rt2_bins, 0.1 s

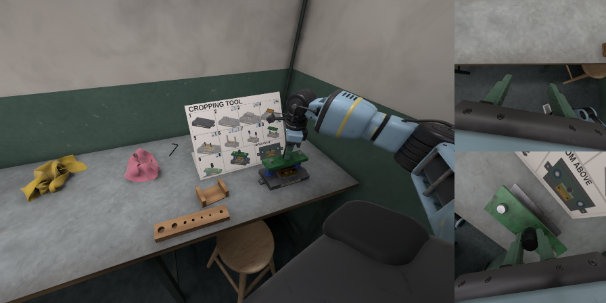R 491 -514 116, -1 0 -100, 72 -70 0, 24. L 461 329 147, 42 -20 -89, -44 -90 0, 68. Base. Head -32 39. Camera 176 -46 547, 66 -41 -63, -53 -85 0

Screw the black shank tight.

0 128 128 128 128 128 83 254 128 128 128 128 128 128 98 128 128 128 128 128
